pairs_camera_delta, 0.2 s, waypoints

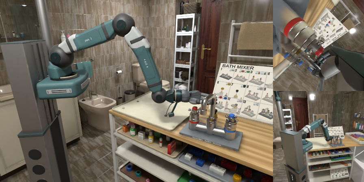R 334 47 806, 69 20 -70, 72 -25 64, 15, tips 15 31 124, 23 61 126, 7 61 125. Base. Camera 1359, -4 -95 -31

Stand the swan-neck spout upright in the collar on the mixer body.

position x=+0 y=+7 z=+2 rotation rx=-0.7 ry=+0.0 rz=+0.2 grip=-14 thumb thumb_x=+1 thumb_y=+28 thumb_z=-11 index index_x=-2 index_y=-17 index_z=-7 middle middle_x=-1 middle_y=-11 middle_z=-5 | base forward=+0 left=+0 turn_left=+0.0
